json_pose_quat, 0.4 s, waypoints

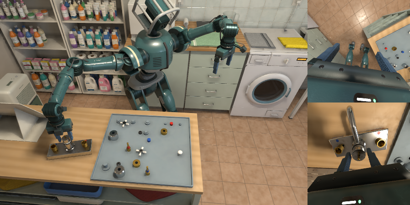R 171 -742 971, -1 0 -100, 51 86 0, 48. L 494 86 1192, 0 0 -100, 0 -100 0, 110. Base. Camera 995 -834 1837, -56 48 -68, 66 75 -2
{"right": {"position": [0.171, -0.742, 0.971], "rotation": [0.004, -0.264, -0.965, 0.001], "gripper": 0.048}, "left": {"position": [0.494, 0.086, 1.192], "rotation": [0.000, 1.000, 0.000, 0.000], "gripper": 0.110}, "base": [0.000, 0.000, 0.000]}

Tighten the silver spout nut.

{"right": {"position": [0.170, -0.742, 0.971], "rotation": [0.003, 0.032, -0.999, 0.000]}, "left": {"position": [0.494, 0.086, 1.191]}}
